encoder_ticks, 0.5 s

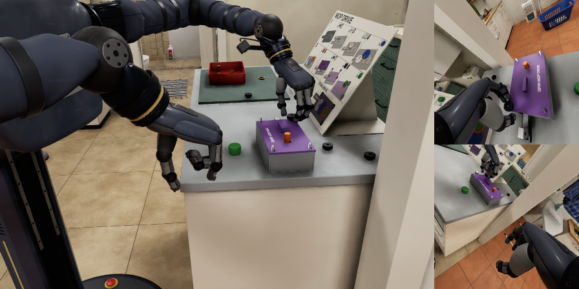R joints 99 54 -95 127 77 -56 32, 451 -107 1006, 0 0 -100, 69 72 0, 27, tips 15 17 124, 15 75 125, 6 43 74, -10 41 66, -21 39 59. L joints 93 75 -99 108 89 -48 1, 523 322 950, -1 0 -100, -85 53 1, 32, tips 15 -23 124, 23 -70 125, 7 -71 125, -10 -41 63, -21 -39 59. Torso joints 674. Base. Camera 656 -509 1286, -34 83 -45, 93 36 -4
3172,2667,972,3492,2923,1407,2412,27,15,17,124,15,75,125,6,43,74,-10,41,66,-21,39,59,3111,2904,921,3276,3057,1506,2057,32,15,-23,124,23,-70,125,7,-71,125,-10,-41,63,-21,-39,59,674,0,0,2048

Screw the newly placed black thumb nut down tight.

3172,2667,972,3492,2923,1407,2411,27,15,18,124,15,75,125,6,43,73,-10,41,66,-21,38,59,3136,2843,889,3399,2658,1266,2867,32,15,-23,124,23,-70,125,7,-71,126,-10,-41,65,-21,-39,59,673,0,0,2048
